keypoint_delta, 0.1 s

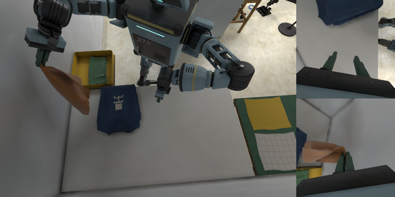R -415 483 327, -53 65 -54, -55 -75 -36, 4. L 80 824 323, -5 99 -12, 34 13 93, 52. Base. Camera 1114, 1 94 35, 100 -1 0

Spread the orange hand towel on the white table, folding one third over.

R500500500497497499502503502 L500500500 B500500500
